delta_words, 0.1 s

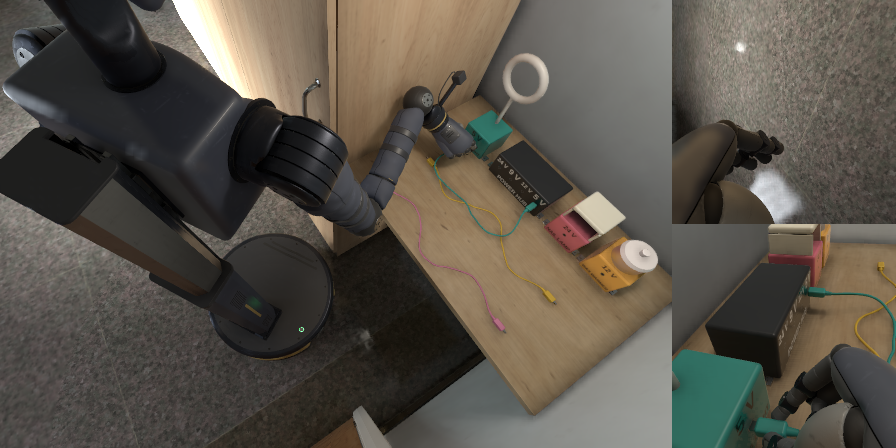R 365 759 578, 53 77 35, 53 2 -85, 2, tips 16 35 124, 17 58 126, 7 45 63, -10 43 56, -22 42 51. L -475 1008 536, -37 77 -51, 43 -35 -83, 96, tips 15 12 123, 21 -106 124, 4 -106 125, -13 -107 122, -28 -104 102. Base. Camera 1648, 0 92 40, 100 0 0

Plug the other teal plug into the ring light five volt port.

R right 2 down 1 away 3 tipaway 0 close 1t503517494i502482493m500500500r500500500l500500500 L right 0 B500500500
